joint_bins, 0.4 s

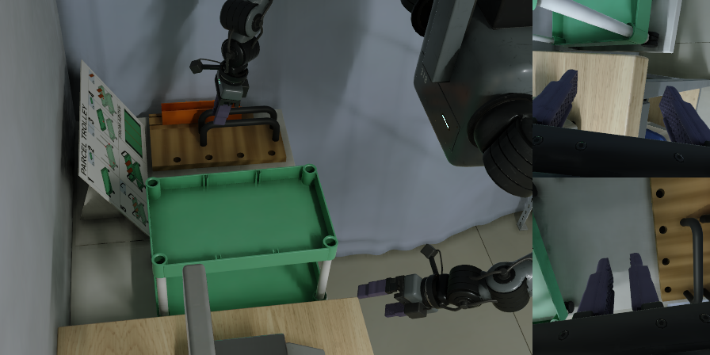R joints 95 61 -123 109 -52 -16 -46, 464 -346 257, 23 1 -97, 0 -100 -1, 22. L joints -65 -1 11 131 -33 -16 99, 190 190 186, 66 -36 -66, -69 8 -72, 94. Torso joints 588. Base. Camera 647 996 1519, -16 -66 -74, -98 17 6

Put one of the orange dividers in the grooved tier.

104 164 124 107 184 125 64 59 128 128 128 128 128 128 128 255 128 128 128 128
